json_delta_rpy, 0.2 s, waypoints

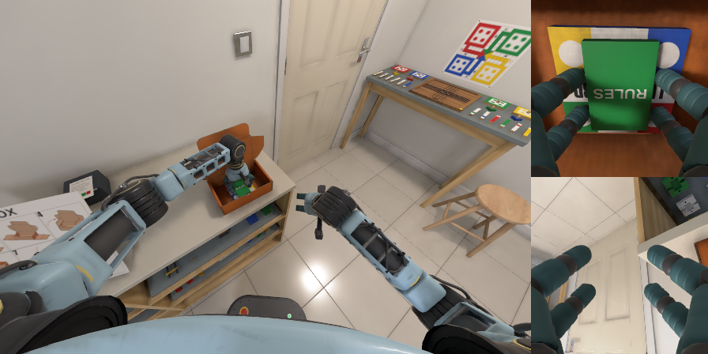R 437 -132 927, 53 -3 -85, 5 100 0, 43, tips 19 -30 131, 19 30 131, -19 30 131, -19 -30 131. L 559 144 829, 0 0 -100, -59 81 0, 55, tips 19 36 131, 19 -35 131, -19 -35 131, -19 36 131. Base. Head 4 52. Camera 129 5 1448, 62 4 -79, 7 -100 0

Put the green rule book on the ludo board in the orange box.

{"right": {"position": {"x": 0.0, "y": 0.1, "z": 0.0}, "grip": 0.38, "thumb": {"thumb_x": 0.0, "thumb_y": -0.4, "thumb_z": -0.7}, "index": {"index_x": 0.0, "index_y": -0.1, "index_z": 0.0}, "middle": {"middle_x": 0.0, "middle_y": -0.4, "middle_z": 0.1}, "ring": {"ring_x": 0.0, "ring_y": -0.3, "ring_z": 0.1}}, "left": {"position": {"x": 0.0, "y": -0.3, "z": -0.4}, "grip": 0.63, "thumb": {"thumb_x": 0.0, "thumb_y": 7.6, "thumb_z": 0.0}, "index": {"index_x": 0.0, "index_y": -8.1, "index_z": 0.0}, "middle": {"middle_x": 0.0, "middle_y": -10.1, "middle_z": 0.0}, "ring": {"ring_x": 0.0, "ring_y": 8.1, "ring_z": 0.0}}, "base": {"forward": 0.0, "left": 0.1, "turn_left": 0.0}}
